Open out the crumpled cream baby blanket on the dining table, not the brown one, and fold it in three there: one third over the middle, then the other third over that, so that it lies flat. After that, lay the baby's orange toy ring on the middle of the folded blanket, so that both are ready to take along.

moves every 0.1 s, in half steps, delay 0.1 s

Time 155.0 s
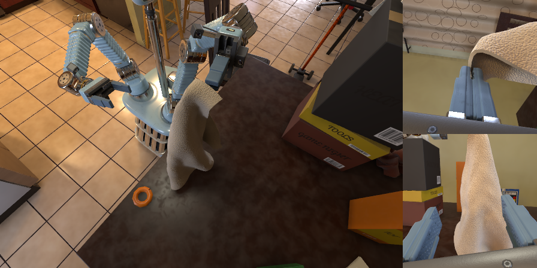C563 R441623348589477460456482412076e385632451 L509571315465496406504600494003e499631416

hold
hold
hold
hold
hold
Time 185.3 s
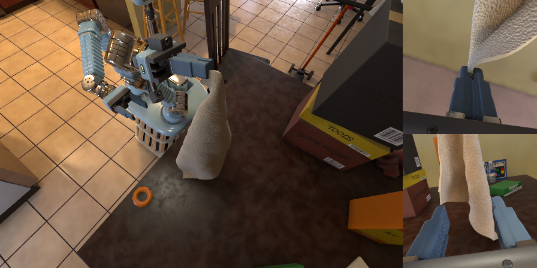C563 R453640345583492445445497417055e388631454 L507559313582471450556522580003e443639388

hold
hold
hold
hold
hold
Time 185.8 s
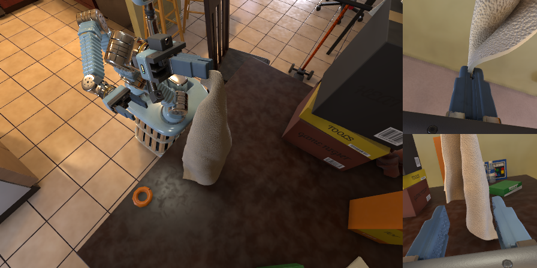C563 R453640345583492445445497417055e388631454 L507559313582471450556522580003e443639388

hold
hold
hold
hold
hold
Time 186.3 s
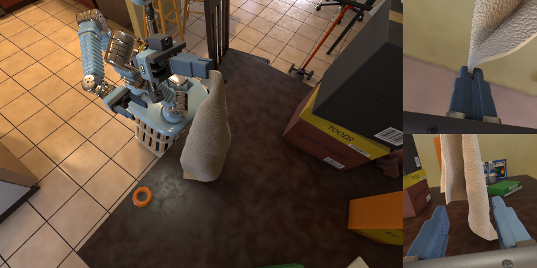C563 R453640345583492445445497417055e388631454 L507559313582471450556522580003e443639388

hold
hold
hold
hold
hold
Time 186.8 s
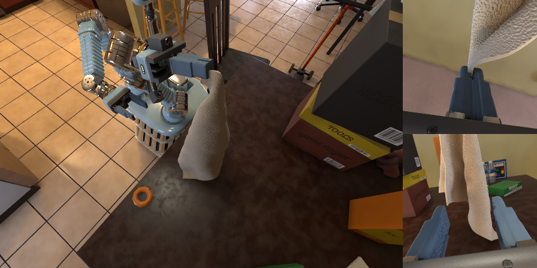C563 R453640345583492445445497417055e388631454 L507559313582471450556522580003e443639388

hold
hold
hold
hold
hold
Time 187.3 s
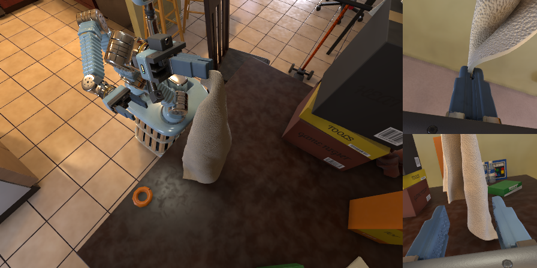C563 R453640345583492445445497417055e388631454 L507559313582471450556522580003e443639388

hold
hold
hold
hold
hold
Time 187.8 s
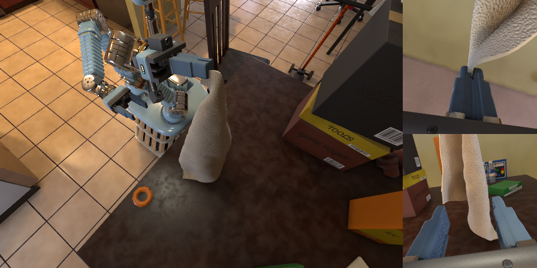C563 R453640345583492445445497417055e388631454 L507559313582471450556522580003e443639388

hold
hold
hold
hold
hold
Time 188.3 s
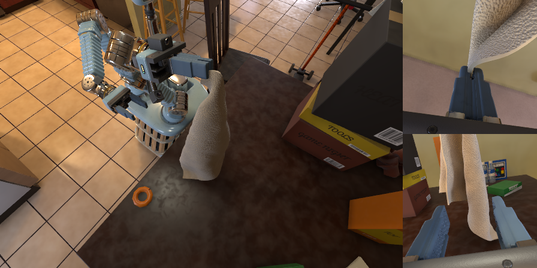C563 R453640345583492445445497417055e388631454 L507559313582471450556522580003e443639388

hold
hold
hold
hold
hold
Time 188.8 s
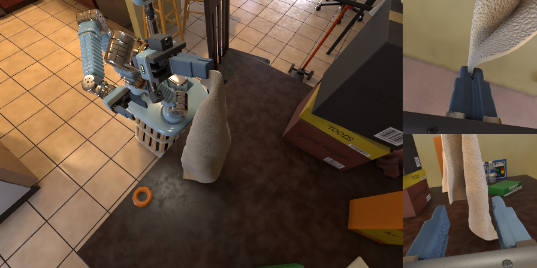C563 R453640345583492445445497417055e388631454 L507559313582471450556522580003e443639388

hold
hold
hold
hold
hold
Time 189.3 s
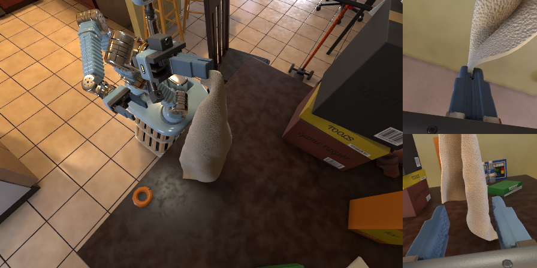C563 R453640345583492445445497417055e388631454 L507559313582471450556522580003e443639388

hold
hold
hold
hold
hold
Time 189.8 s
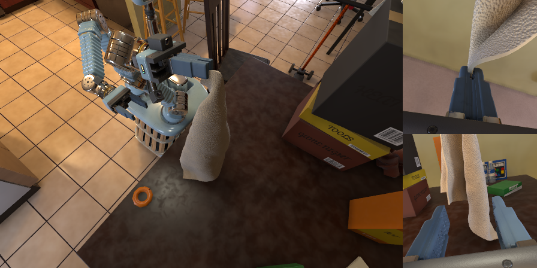C563 R453640345583492445445497417055e388631454 L507559313582471450556522580003e443639388

hold
hold
hold
hold
hold
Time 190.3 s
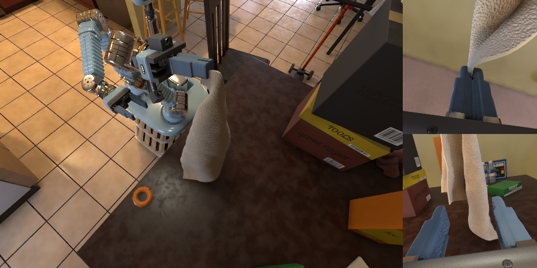C563 R453640345583492445445497417055e388631454 L507559313582471450556522580003e443639388

hold
hold
hold
hold
hold
Le503496506
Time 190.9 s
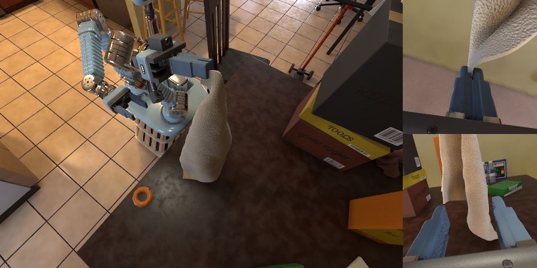C563 R453640345583492445445497417055e388631454 L507559313582471450556522580003e443639388

Le511490517
Le518486527
Le524484527
Le527484527
Le531484526
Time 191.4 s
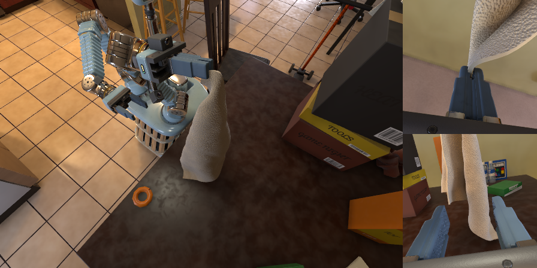C563 R453640345583492445445497417055e388631454 L507559313582471450556522580003e447637393

Le535484524
Le538484521
L501496504e540484520
Le544486516
Le535490510
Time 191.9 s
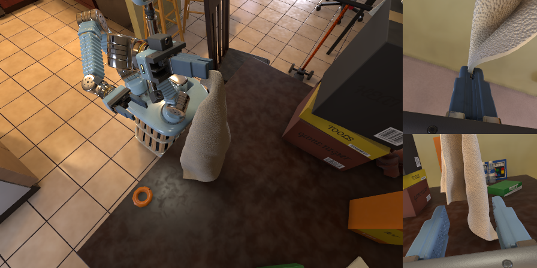C563 R453640345583492445445497417055e388631454 L507559313582471450556522580003e456632399

hold
hold
hold
hold
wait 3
R511500503
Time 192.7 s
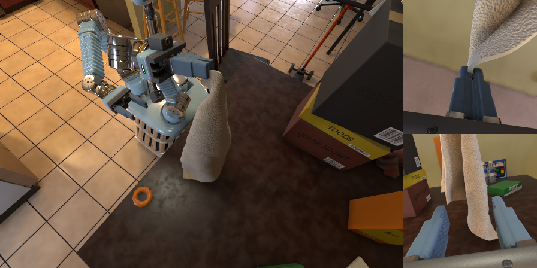C563 R453640345583492445445497417055e388631454 L507559313582471450556522580003e460631400

R527504502501500501500
R549510502
R566512502503500503500
R578518502504500501500
R585518503504500501497
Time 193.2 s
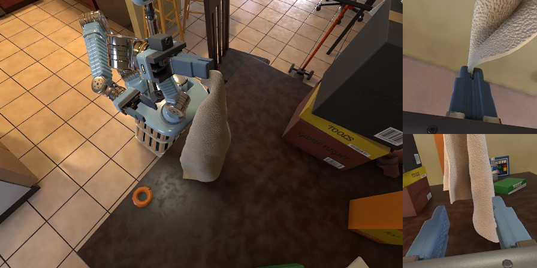C563 R463642344583495445445497417055e391631452 L507559313582471450556522580003e460631400

R586520502506500503500
R586518502504500504500
R581518502503500503500
R575516505503500503500
R558512504
